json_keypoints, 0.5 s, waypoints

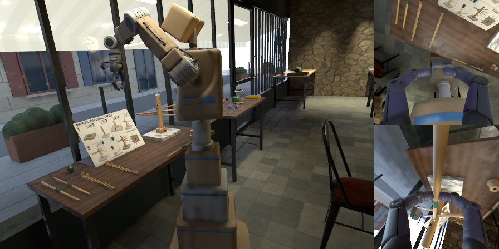R 224 -739 219, 54 16 -83, -72 60 -35, 6, tips 0 -12 130, 0 10 130. L 406 48 458, 0 0 -100, 0 -100 0, 22, tips 0 20 130, 0 -19 130. Base. Camera -133 1147 582, 17 -94 -28, -98 -16 -8
{"right": {"points": [159.3, -758.0, 318.9, 232.9, -746.6, 224.0, 214.2, -730.8, 215.0], "thumb": [0.0, -12.4, 129.7], "index": [0.0, 10.3, 130.4]}, "left": {"points": [405.9, 47.5, 578.4, 405.6, 27.0, 458.3, 405.6, 68.8, 458.4], "thumb": [0.0, 19.6, 130.0], "index": [0.0, -18.8, 130.3]}, "base": [0.0, 0.0, 0.000]}

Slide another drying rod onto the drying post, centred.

{"right": {"points": [175.5, -739.6, 325.2, 245.8, -726.4, 228.3, 231.3, -714.5, 221.4], "thumb": [0.0, -6.1, 126.4], "index": [0.0, -0.5, 123.4]}, "left": {"points": [405.3, 48.1, 578.5, 405.2, 27.5, 458.4, 405.2, 69.5, 458.6], "thumb": [0.0, 19.7, 129.5], "index": [0.0, -19.2, 130.3]}, "base": [0.1, 0.1, 0.000]}
